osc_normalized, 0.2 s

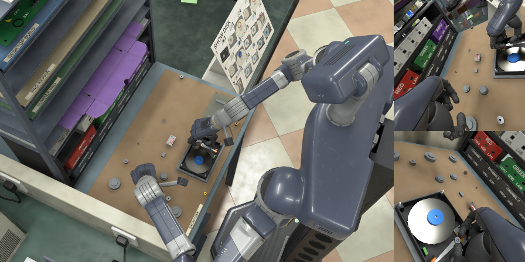R 393 -46 902, -6 1 -100, 90 43 -4, 6, tips 18 30 107, 19 59 107, 6 44 65, -10 41 58, -22 41 53. L 468 198 984, -1 0 -100, -64 77 1, 10, tips 17 -29 106, 18 -65 107, 6 -43 74, -10 -40 66, -21 -39 60. Base. Camera 129 654 2359, 18 -45 -88, -91 -42 3

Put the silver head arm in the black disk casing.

[0.000, 0.000, 0.000, 0.000, 0.000, 0.000, 0.85, 0.000, 0.000, 0.000, 0.000, 0.006, 0.001, 0.000, 0.000, 0.006, 0.000, 0.000, 0.013, 0.000, 0.000, 0.000, 0.000, 0.000, 0.000, 0.000, 0.000, 0.000, 0.80, 0.000, 0.000, 0.000, 0.000, 0.000, 0.000, 0.000, 0.000, 0.000, 0.000, 0.000, 0.000, 0.000, 0.000, 0.000, 0.000, 0.000, 0.000]
